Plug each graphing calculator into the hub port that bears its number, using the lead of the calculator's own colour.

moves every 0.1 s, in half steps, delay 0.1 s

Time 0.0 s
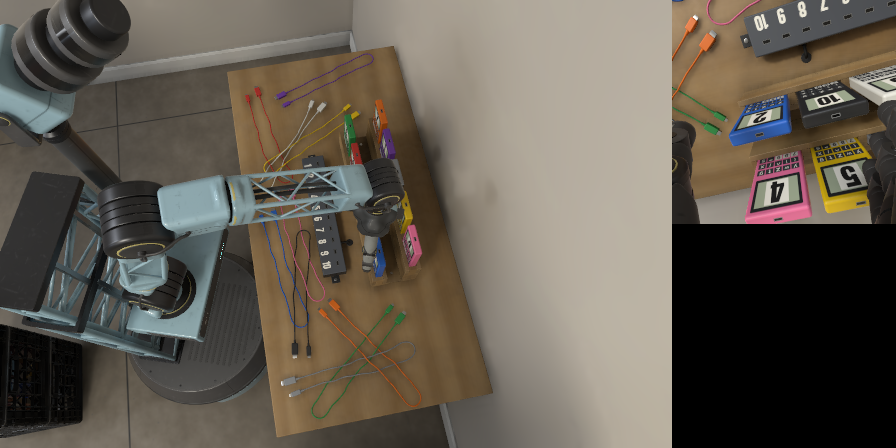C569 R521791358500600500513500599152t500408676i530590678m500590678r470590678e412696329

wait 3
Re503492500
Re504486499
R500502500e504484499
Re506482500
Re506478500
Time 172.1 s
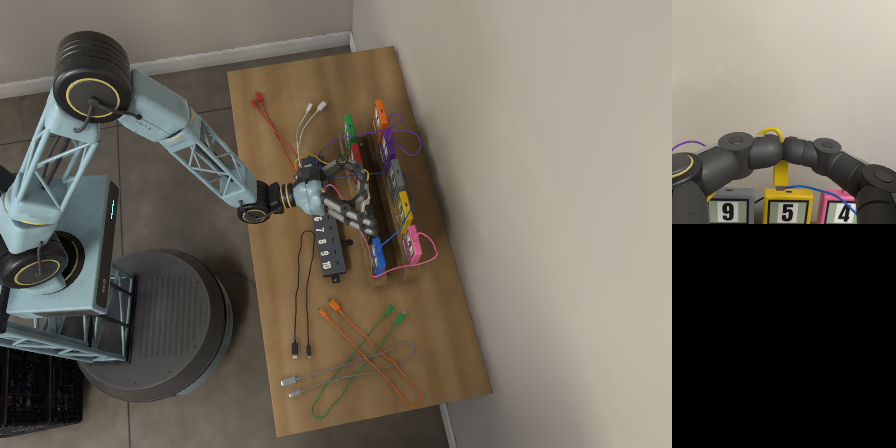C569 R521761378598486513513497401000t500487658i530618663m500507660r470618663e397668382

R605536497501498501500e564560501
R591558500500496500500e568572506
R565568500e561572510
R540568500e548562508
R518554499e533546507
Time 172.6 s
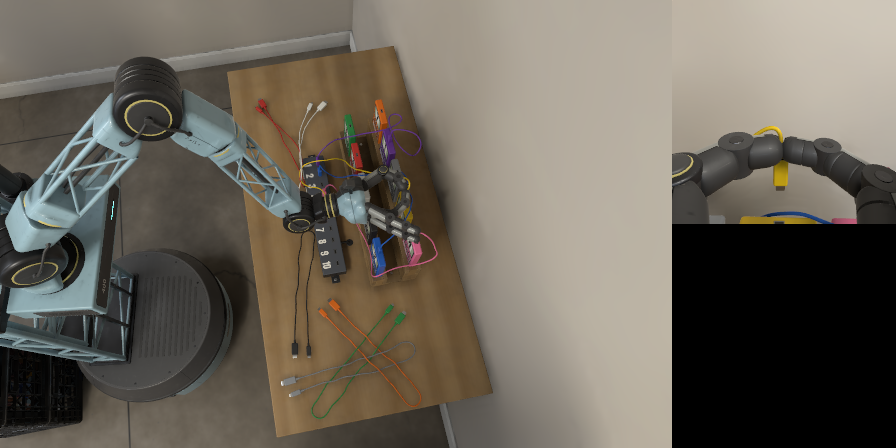C569 R544773378598486515515497401000t500487658i530618663m500507660r470618663e414685383

R507540499e520530506
R503522500e510514504
hold
hold
hold
R493506499
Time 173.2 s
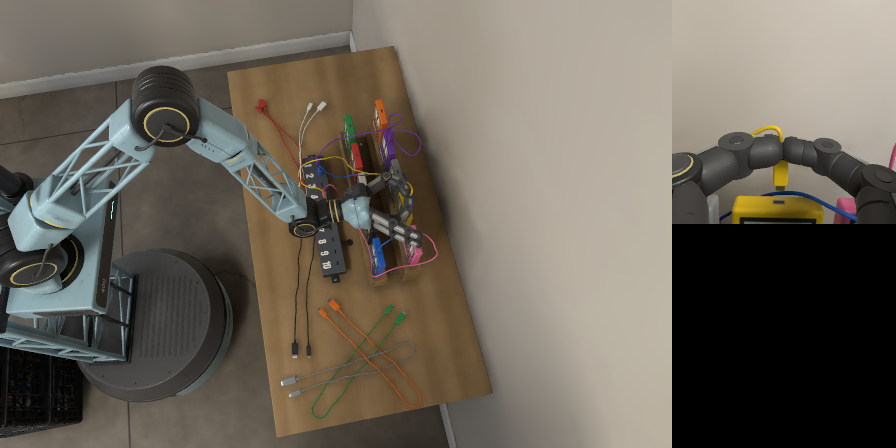C569 R546780378598486515515497401000t500487658i530618663m500507660r470618663e419692385

R487510499
R493510499
R501508499
R507508499
R508506500
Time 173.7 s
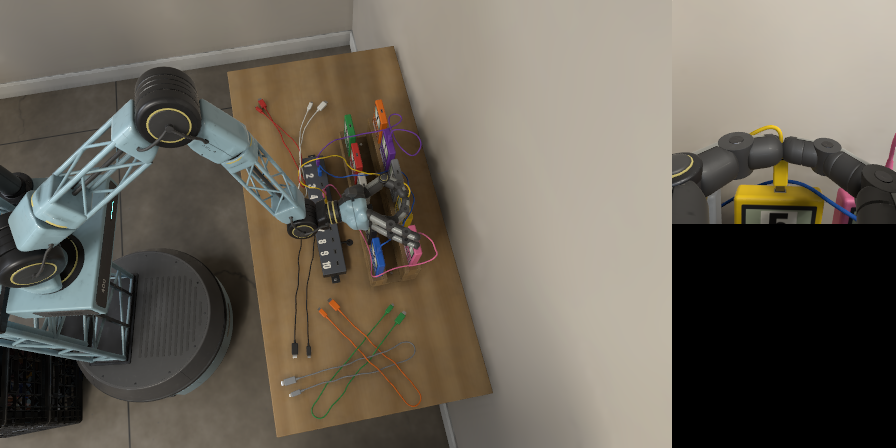C569 R545783378598487515515497401000t500487658i530618663m500507660r470618663e420694385

R504504501
R500504500
R500504500
hold
hold
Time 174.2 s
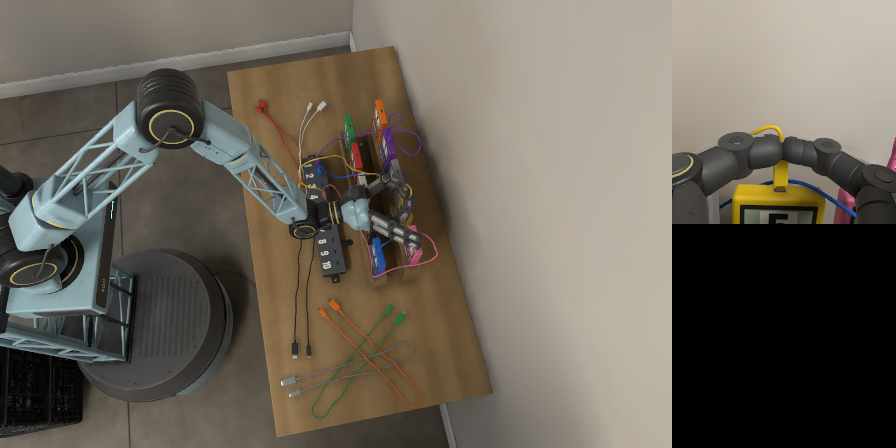C569 R546784378598486515515497401000t500487658i530618663m500507661r470618663e420695385

hold
hold
R499504499497504500500i500505496r500506495
R494506497496510499500
R494512497493510499500
R497520497494508500500i500503497r500504497
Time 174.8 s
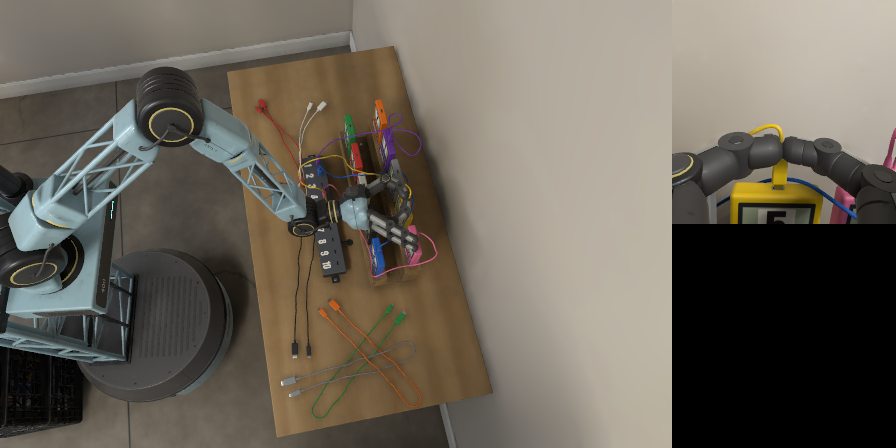C569 R545784378598486511511495401000t500487658i530622660m500507661r470622659e420695386

R500522497r500503497
R499526499i500503497r500503497
R500530497
R500526497
R500528497499502501500i500503497
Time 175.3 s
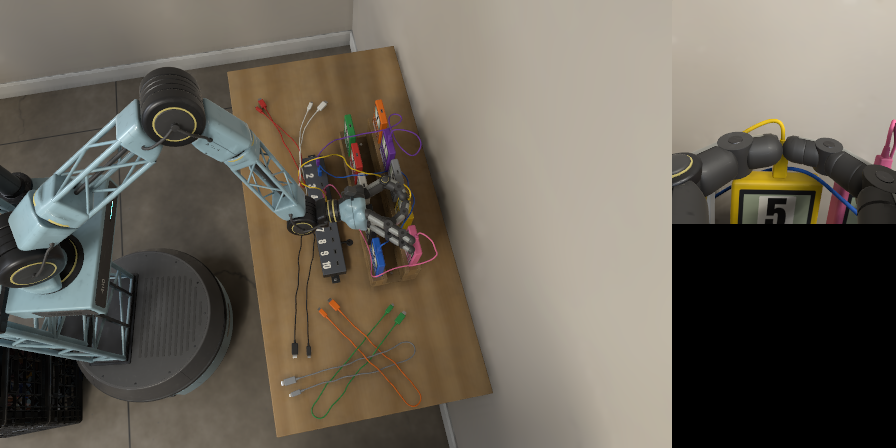C569 R545786378598485509508494401000t500486659i530622660m500509662r470624658e421697388

R501524499e503516511
R501514499
R501504499t500502499i500503497
R500502497i500503497
R500502497
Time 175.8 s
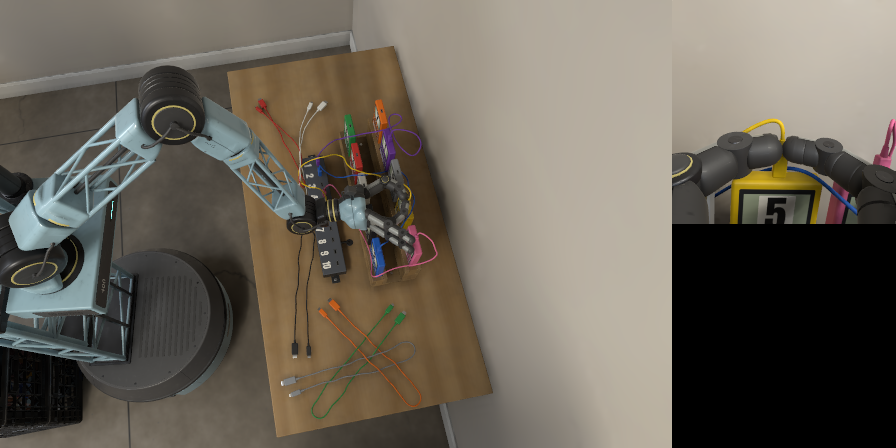C569 R545786378599486508508494400000t500486659i530620661m500508661r470624658e420697388

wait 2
R501498499t500500499i500505496m500504499r500502498
R501494499t500496498m500509498
Rt500492498i500505496m500513498r500503497
R499496499t500491499i500502498m500508500r500502498
R492498500t500495500m500503501
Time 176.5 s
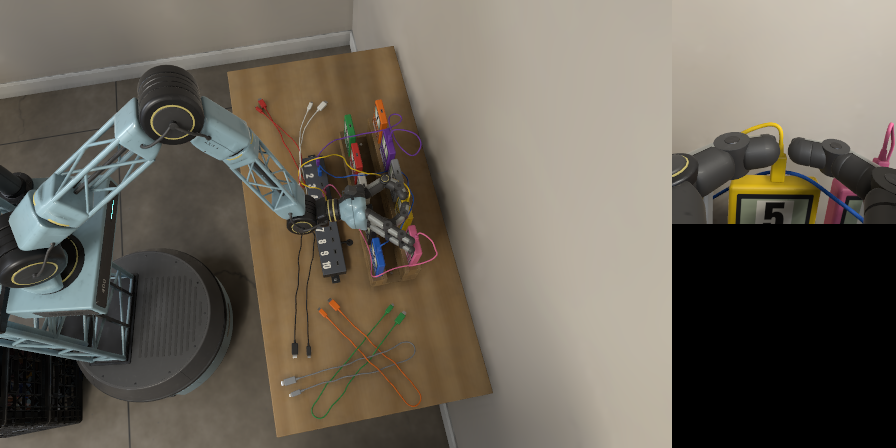C569 R545785377599486508507493401010t500483657i530624658m500516659r470623658e420696388

R484496499t500499501i500501499r500503497
R472488497i500503497
R462474496i500503497r500504495
R458452494r500505495e465452499
R456442493e458444494
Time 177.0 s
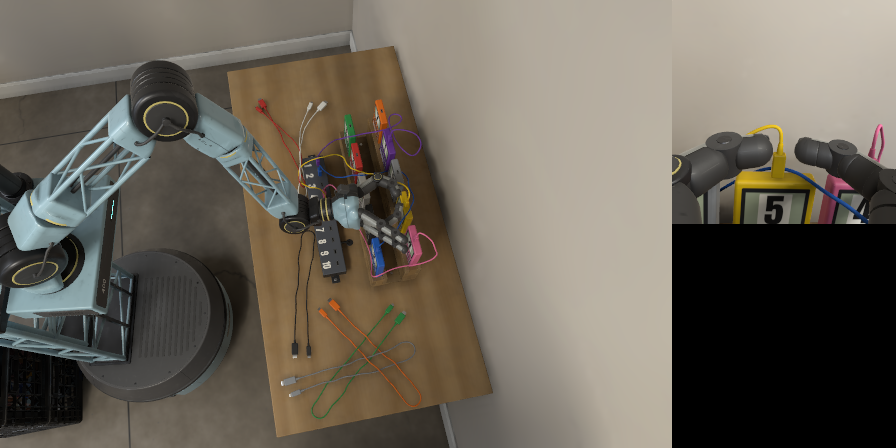C569 R538781377599486508507493401017t500479658i530623659m500519660r470623659e414689388

R452456500r500504496e462452496
R445478507503498503500r500503497e466462497
R431490527517492514500r500502498e456446487
R421492548533488527500e436424476
R425492558542488540500e424416466
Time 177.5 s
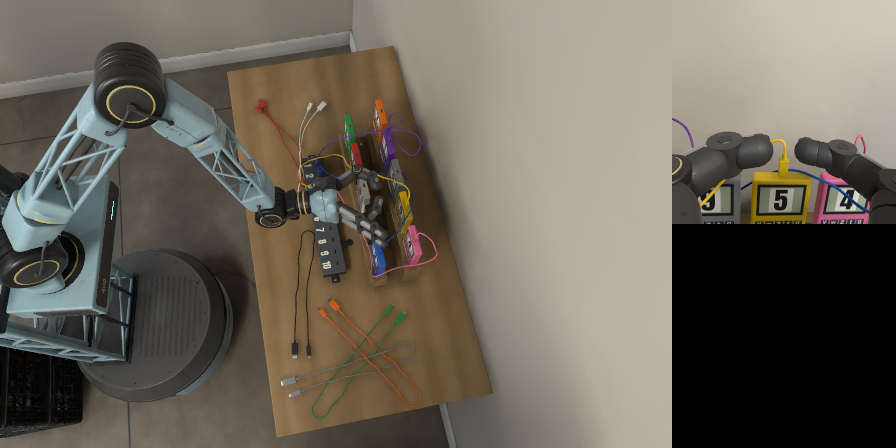C569 R525774379599490510510499401017t500479658i530622659m500519660r470624658e405677386

R439500561547488547500e425418451
R445508564548490551500e434428442
R443516568547494552500
R441524574541496552500
R438534576535498552500
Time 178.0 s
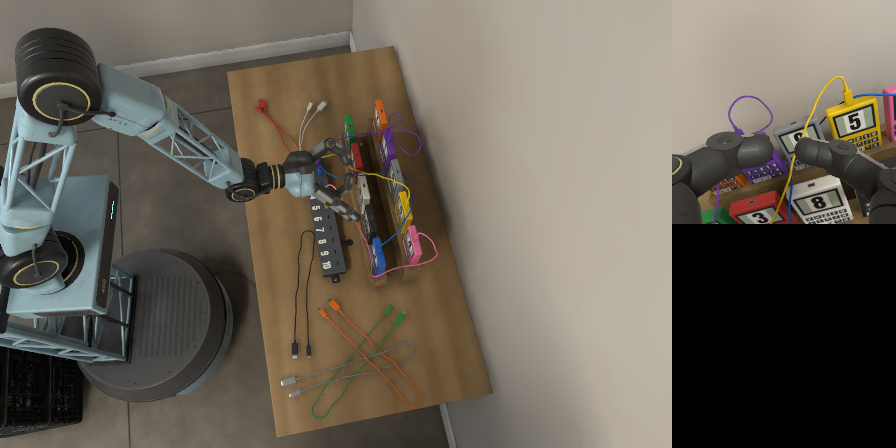C569 R507775396595523522509546412017t500479658i530622659m500519660r470623658e387658374

R439540575530500549500
R439544578524502547500
R439550578520502545500
R438552576516502544500e496500507
R439554575511502540500
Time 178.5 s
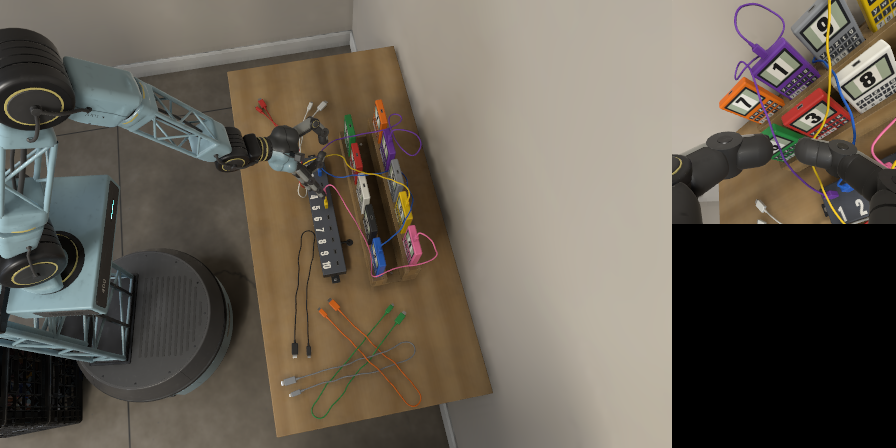C569 R490787418578554531482567428017t500479658i530622659m500519660r470623658e381652369

R438556579507502538500
R438558579504502538500
R439556578500502537500
R439556578496502535500
R442554578493502535500
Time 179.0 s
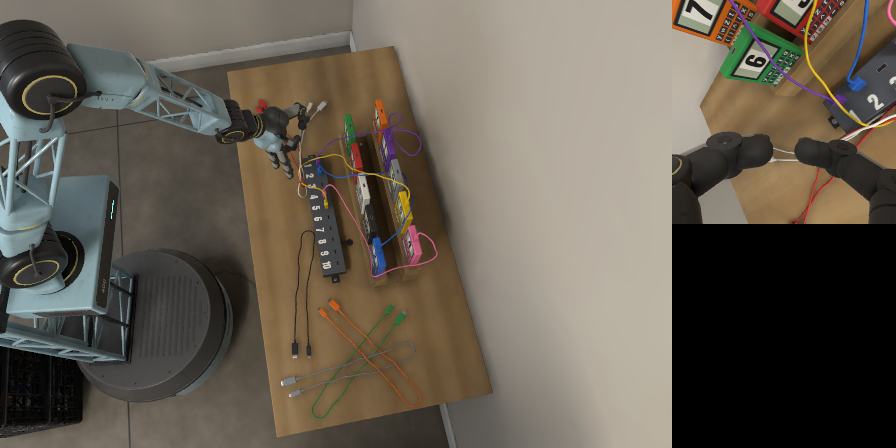C569 R473803439556576534457561434017t500479658i530622659m500519660r470623658e382656377

R445550572490500533500
R449544565487496530500
R449542565483492528500e483538576
R449544568480488531500e494546574
R452544568479486533500e506554571
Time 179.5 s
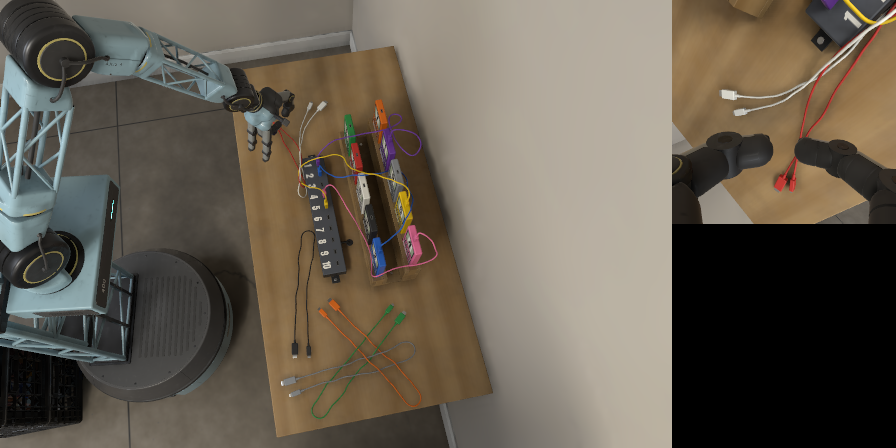C569 R456818461527593524442536427017t500479658i530622659m500519660r470623658e377667402

R452540568477486534500e514560565
R455538562477486534500e521566561
R458540559480486534500
R462544552483488531500
R470546541489490523500
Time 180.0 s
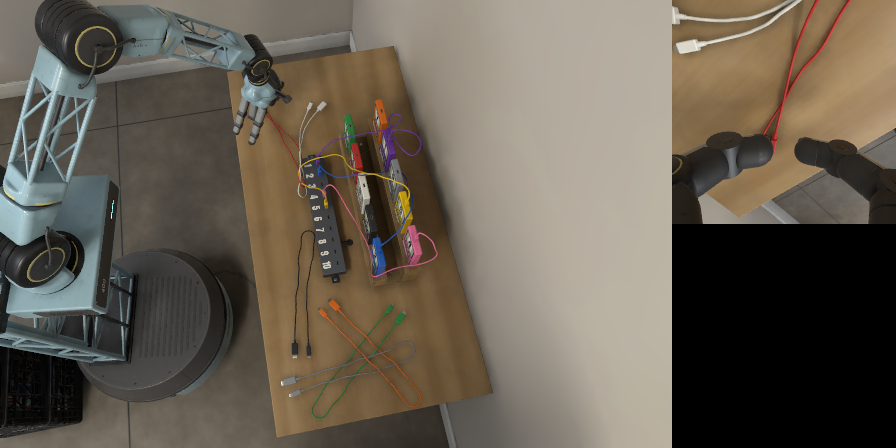C569 R444828477498600508446505416017t500479658i530622659m500519660r470623658e381681416

R477542528494494514500
R487538516
R494528506
R499512501
hold
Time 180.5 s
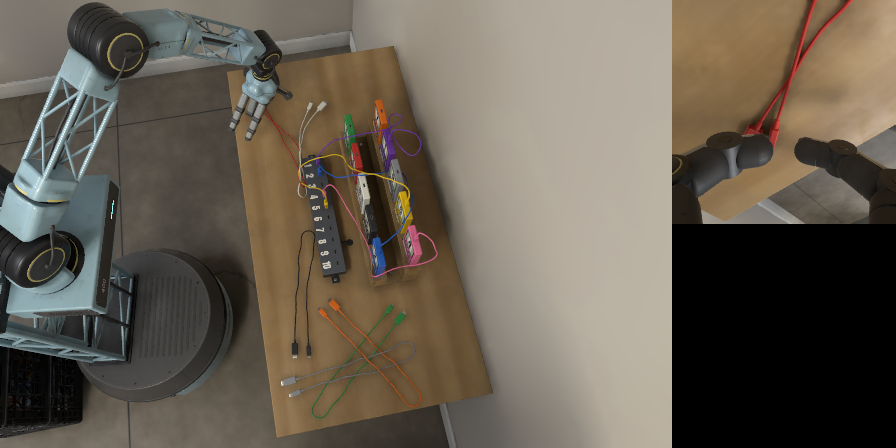C569 R438839484486599501450494414017t500479658i530622659m500519660r470623658e386694424

hold
hold
R492516506496504496500
R484530513494506492500
R484536513497504494500
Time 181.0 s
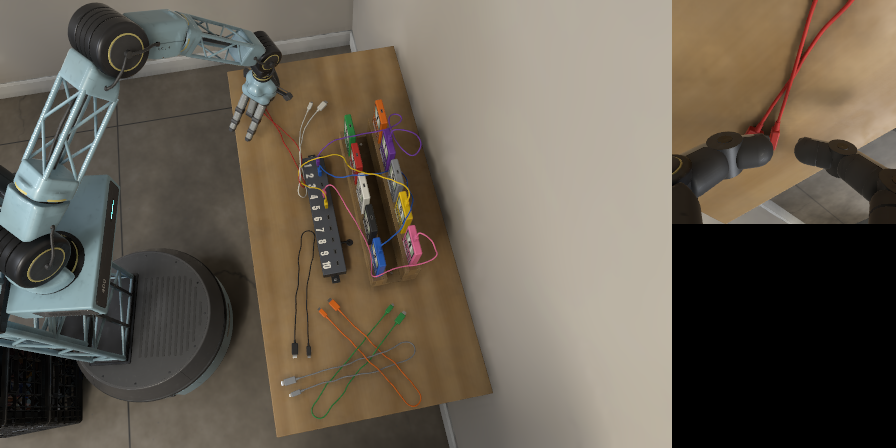C569 R438840484487599501448494415017t500479658i530622659m500519660r470623658e385694425

R493532504
R499524496
R496514499
R493504493
R490502487
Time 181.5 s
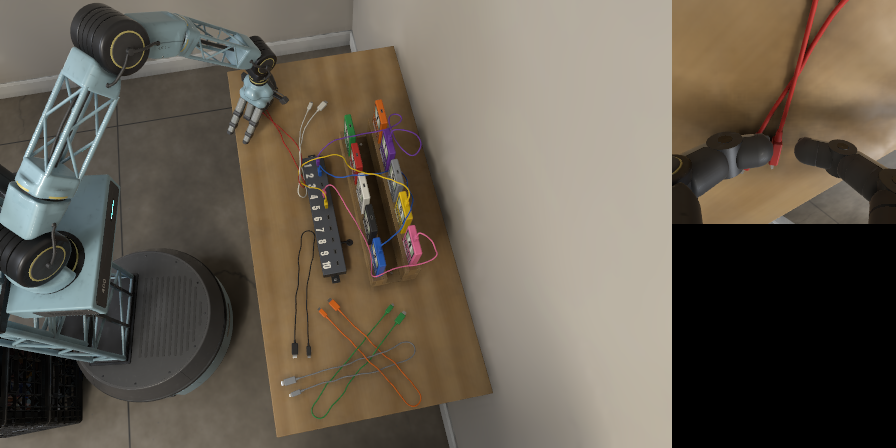C569 R436848486489599500447494416017t500479658i530622659m500519660r470623658e384699429

R487502484
R484502484
R483502483
R483502483e484492504
R486502483e480494508
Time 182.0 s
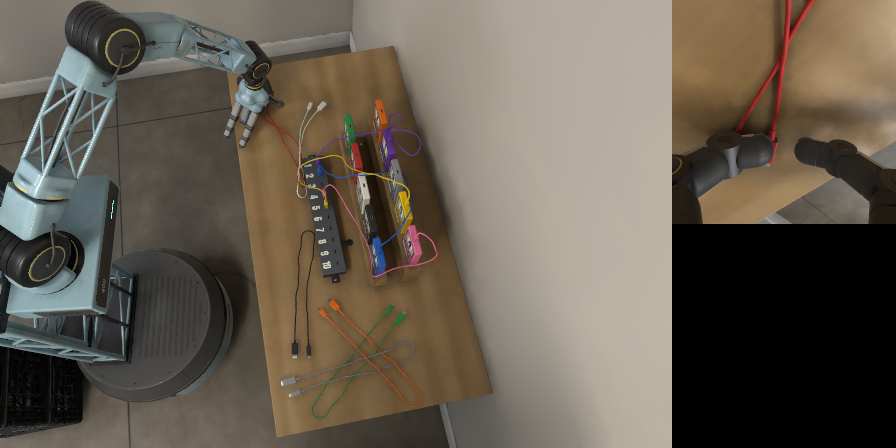C569 R432848482489599500447494416016t500479658i530622659m500519660r470623658e382696427

R489502486e484496507
R497498492e492496503
R506490497e496496499
R511476500e499492493
R516466499e499486490
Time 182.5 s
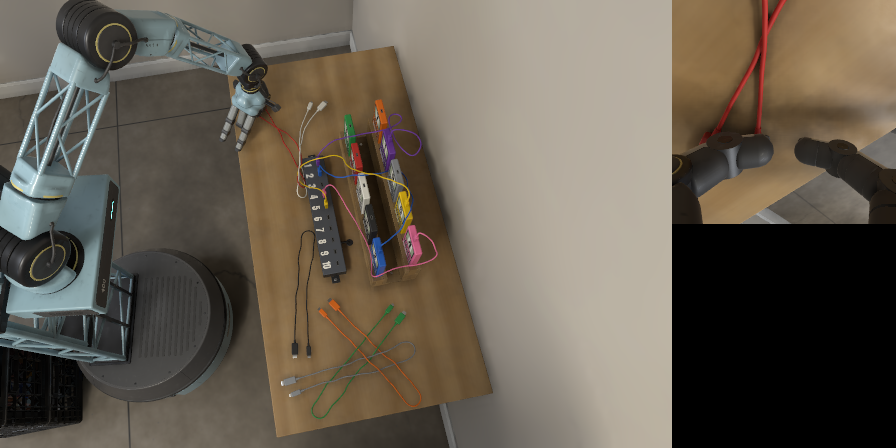C569 R431847479489599500447494416016t500479658i530622659m500519660r470623658e379694428

R514466497e499484490
R510474499e499488493
R506484500e499492496
Re500496497
hold
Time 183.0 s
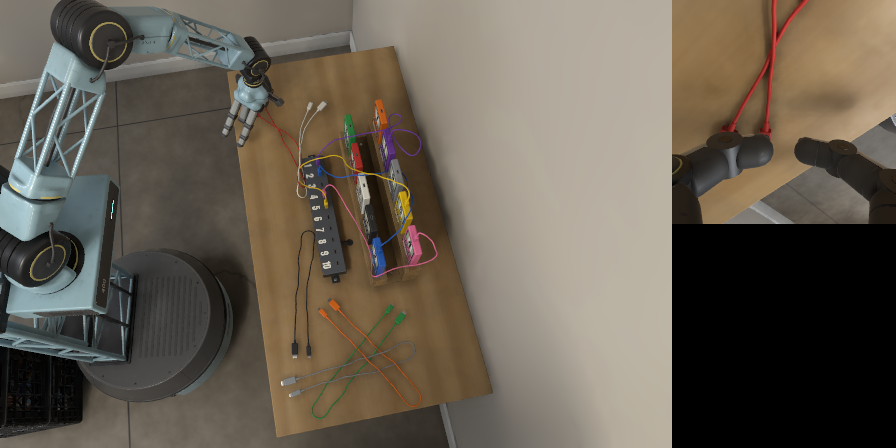C569 R434840479489599500447494416016t500479658i530622659m500519660r470623658e378690426

hold
R503508503501504501500
R507516507501508504500
R508522511503508506500
R508522511504508504500
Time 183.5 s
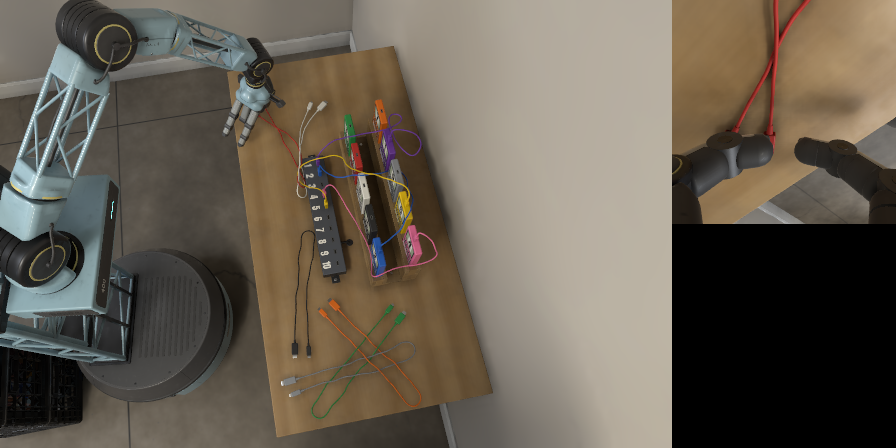C569 R434842480487599501444493417016t500479658i530622659m500519660r470623658e380692426

R506526506
R501530501
R500528500
R500520500
R500512500
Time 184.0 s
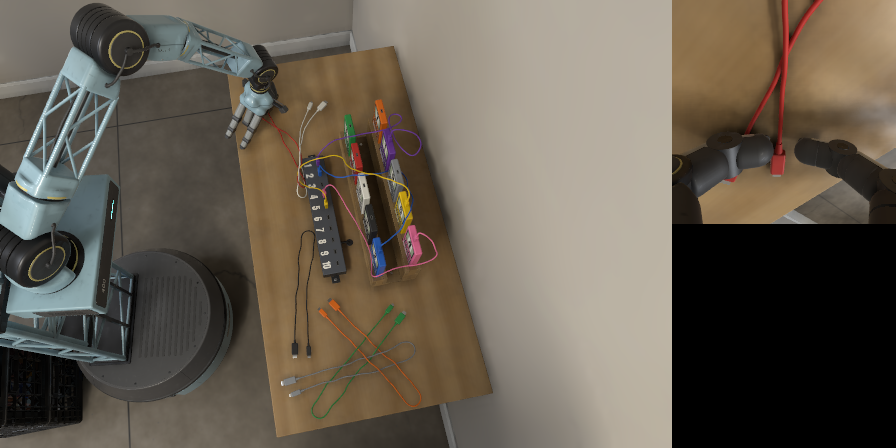C569 R435850481486599503442494419016t500479658i530622659m500519660r470623658e384698428

R499508499
hold
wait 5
Rt500501501i500502498m500497500r500502498
Rt500504501m500495500
Rm500495500
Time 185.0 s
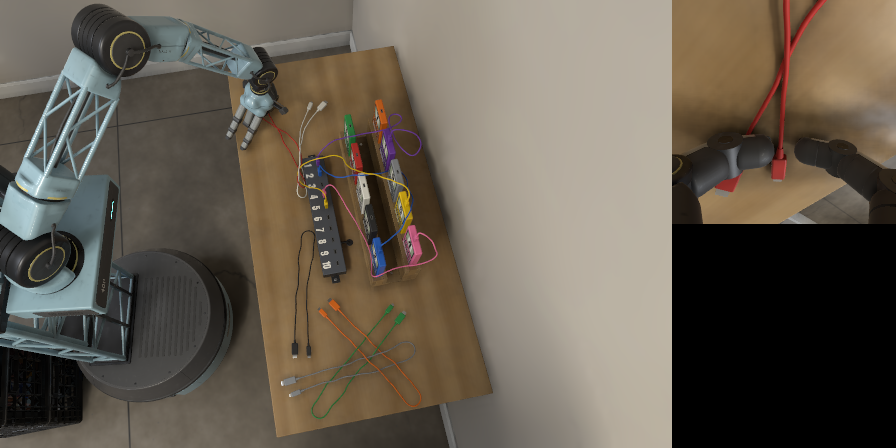C569 R436850481486599504442495419015t500480657i530622659m500518660r470623659e384698428

Rt500504501i500503497m500495500r500502498
Rt500503501m500495500
Rt500503501m500495500
Rt500504501m500495500
Rt500504500m500495500
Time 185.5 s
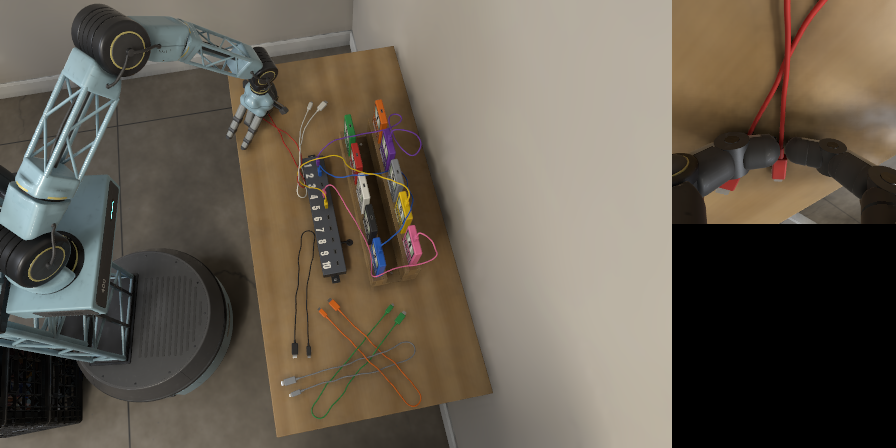C569 R436850482486599504442495419003t500485658i530621661m500510660r470622660e384698428

R499504499t500504500m500495500
R499496499497500503500t500500499m500497498
R499490499496500504500t500503498i500502498m500494496r500501499
R500480500492500506500t500505497i500497502m500492495r500496503
R501474501489498508500t500504498i500494505m500494497r500493506
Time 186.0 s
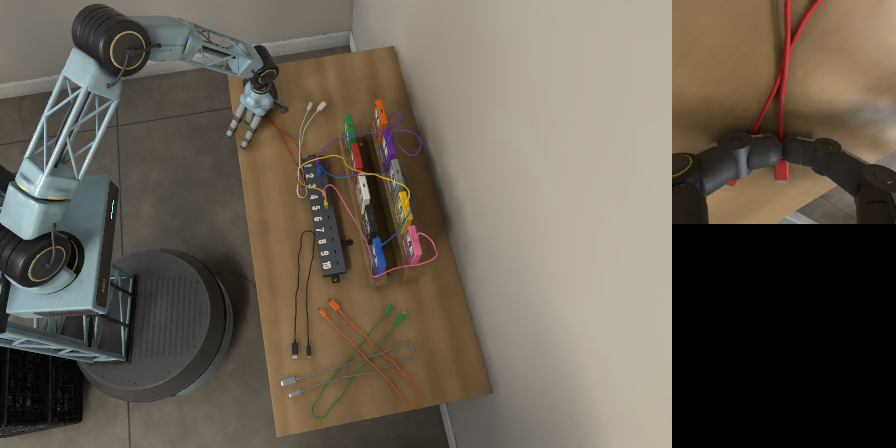C569 R435849481485599502442493419000t500486658i530620661m500507660r470621660e384699428

R501474501487498510500i500494504r500493505
R501478501489498508500r500497502
R500486500493498504500i500498501r500498501
Rt500503499i500495503m500495498r500496502
Ri500494504
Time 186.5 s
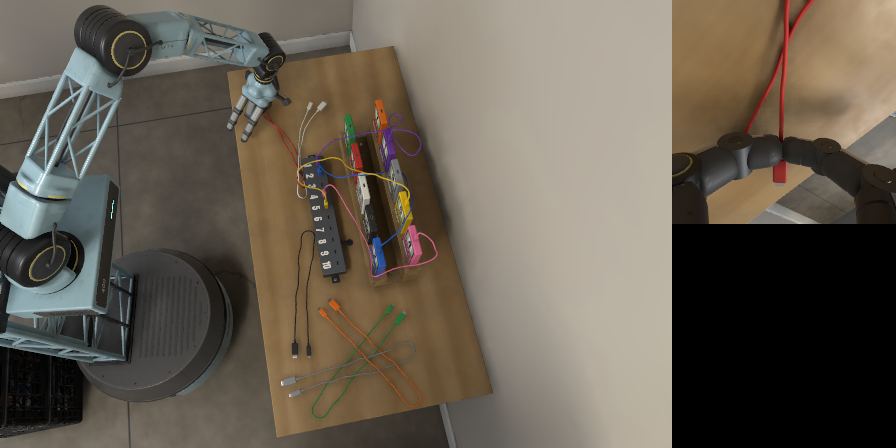C569 R435843482478597493444481419000t500487658i530612667m500507660r470612667e384701430

Ri500495503r500496503
R501492499m500495497r500496502
R503470494
R507442487
R514414477
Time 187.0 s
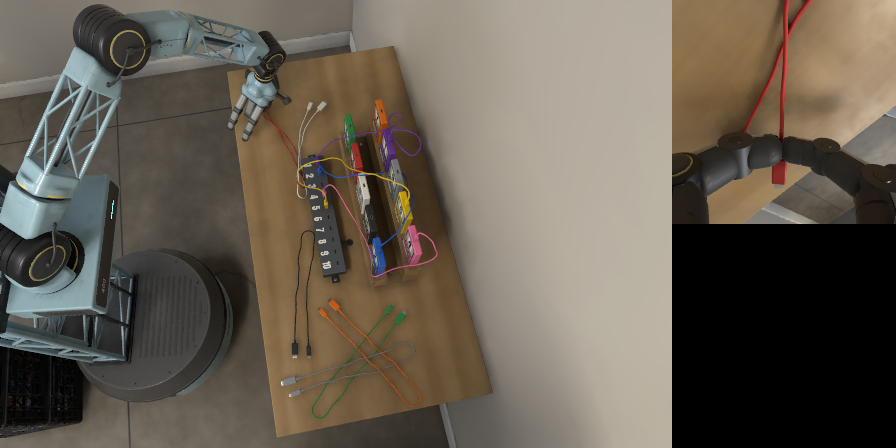C569 R436841481478597492444481419000t500487658i530605671m500506661r470605671e383699429

R520396472503498494500
R524394467510490482500t500504498i500499500e446414463
R523402466514482472500t500503498i500498501r500499501e431406456
R524414465518474465500t500504498e438404441
R530424462521468462500i500497501m500494497r500497502e448408428
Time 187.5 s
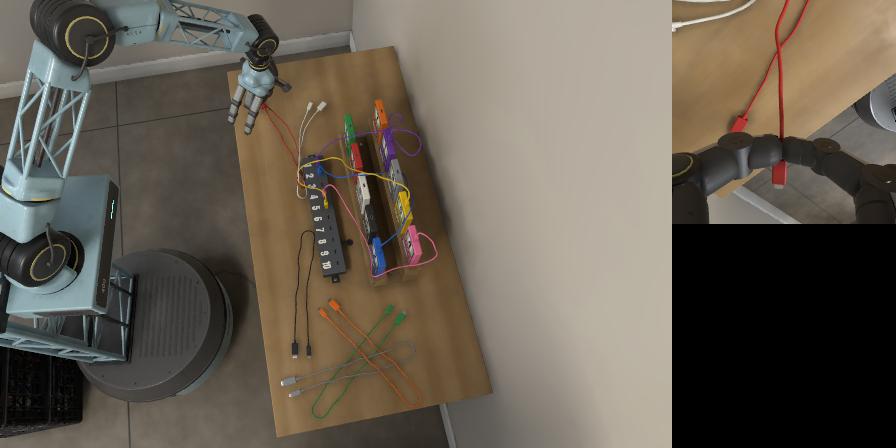C569 R441815474491600498448494415000t500487658i530604671m500507661r470605671e373679419

R530434462523462458500i500498501r500498501
R528444466521460459500i500498501m500494496r500497501e473426414
R525456469520464463500t500505497i500497502m500493495r500496502e492442418
R527464470518468467500i500495503m500492495r500495502e503454424
R523470475516472470500t500506497i500495502m500491495r500496502e511464429
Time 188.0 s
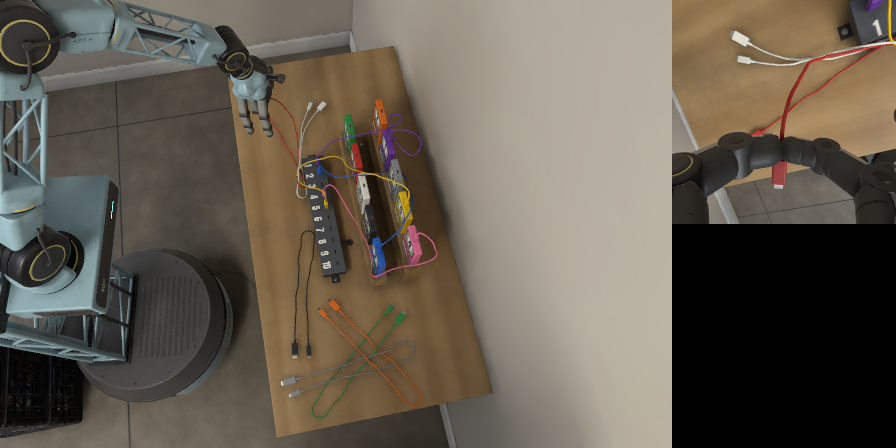C569 R450799464524595521483525405000t500487658i530601673m500507661r470600673e364657397

R518478479513480476500i500496502m500490494r500496502e514476441
R516484482511486480500e516484451
R513486484510488482500t500506496e518488453
R514486483508490483500
R516486484508490483500
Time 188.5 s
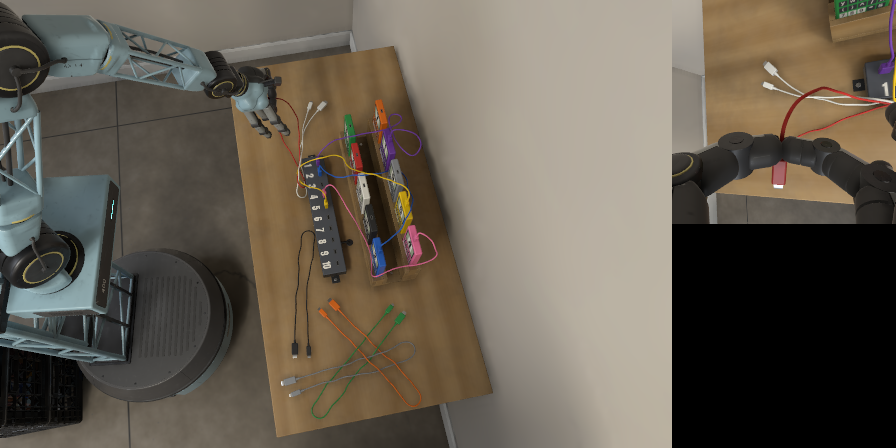C569 R455793459539584537508537407000t500487658i530596676m500507661r470595676e368651382

R520484480511488477500
R530480470514488466500e533494448
R541474462517488452500
R540478463514494449500
R542484463510504448500
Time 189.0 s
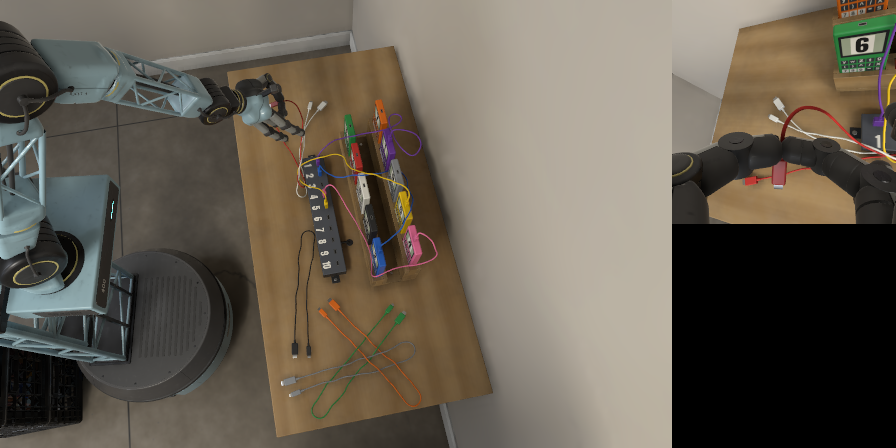C569 R463787452557566549529540413000t500487658i530595676m500507661r470595676e374649370

R549488465506512446500
R557494460501516445500
R562500458494520443500
R568504458490524445500
R576510455484526448500e549580592
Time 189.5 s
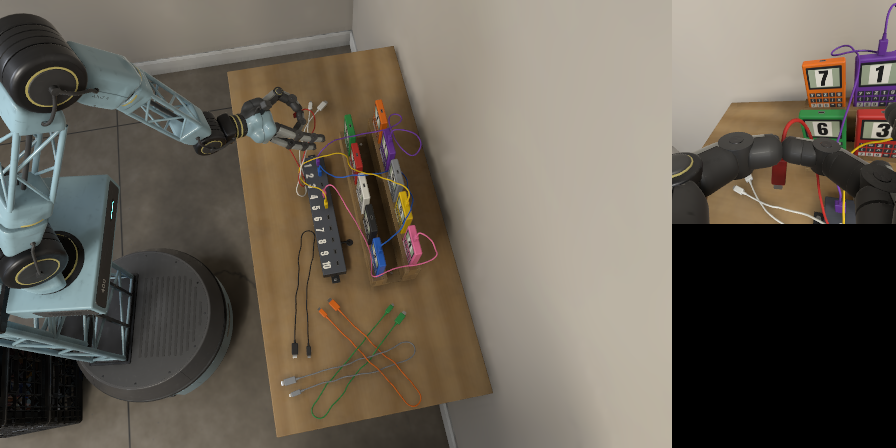C569 R477783441585530544537524411000t500487658i530595676m500507661r470595676e382657381

R585516452483526452500e555590586
R595524451486522460500e564592566
R599532449489516472500e566588544
R589532453493510484500
R574528463
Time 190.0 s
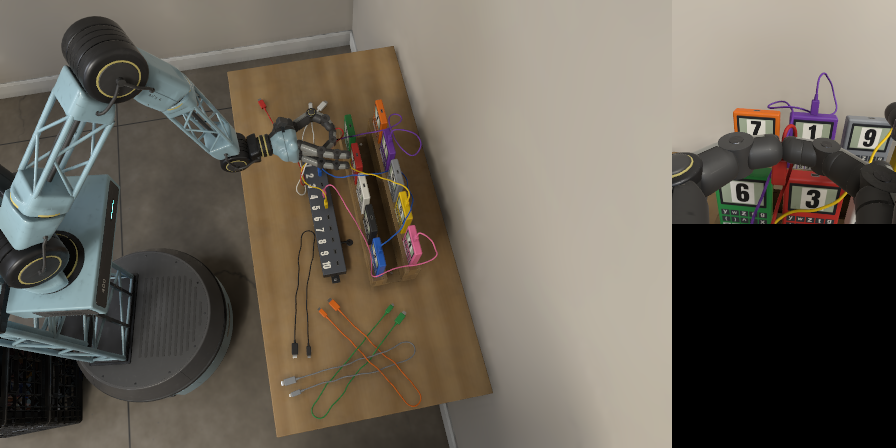C569 R501787428597500524524499403000t500487658i530595676m500507661r470595676e398679398

R554522475
R538518482
R520508492t500505497i500499500m500491495r500499500
Rt500504498m500494497
Rt500503498i500503498m500495497r500504498
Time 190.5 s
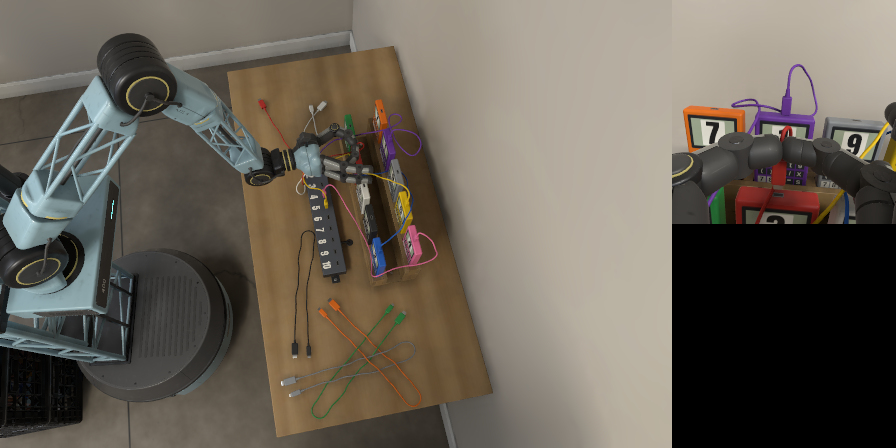C569 R514793422597498522522497403000t500487658i530595676m500507661r470595676e406687397

Ri500507497r500507497
Ri500508496r500508497
Ri500506497r500506497
hold
hold
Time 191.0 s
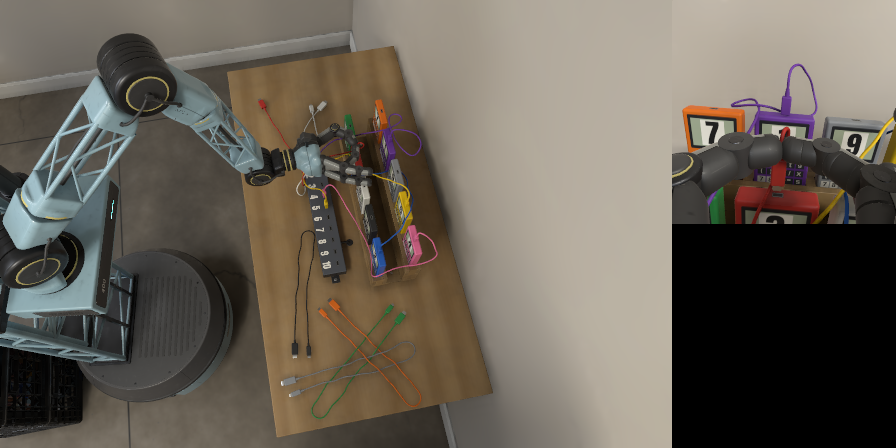C569 R514793422597498522522497403000t500487658i530602673m500507661r470602673e406686397

hold
hold
Ri500502499r500501499
hold
hold
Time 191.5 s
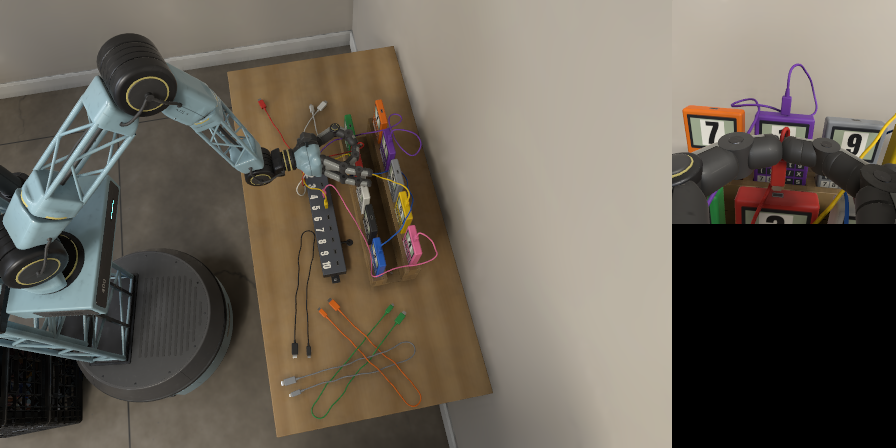C569 R514793422597498522522497403000t500487658i530604672m500507661r470604672e406686397

hold
hold
hold
hold
hold
